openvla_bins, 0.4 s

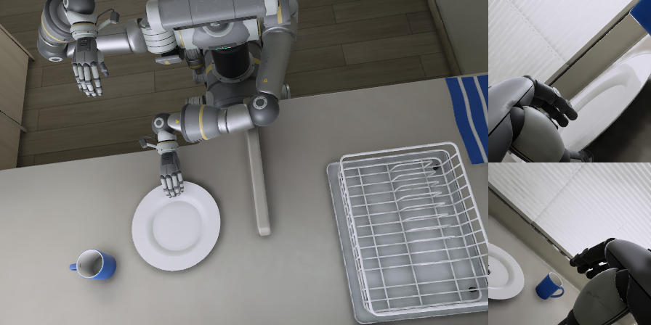R -376 -212 1018, 13 74 66, 5 66 -75, 81, tips 13 -10 103, 18 89 104, 3 90 105, -11 90 102, -24 88 86. L -222 84 1183, 16 85 51, -7 -50 86, 35, tips 13 -15 104, 18 -63 105, 3 -64 105, -10 -64 102, -23 -65 92. Camera 1146, -9 -34 -94

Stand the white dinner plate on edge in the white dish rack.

128 128 128 128 128 128 255 128 128 128 128 128 128 128 128 128 128 128 128 128 128 128 128 130 128 127 128 128 112 128 128 128 128 128 128 128 128 128 128 128 128 128 128 128
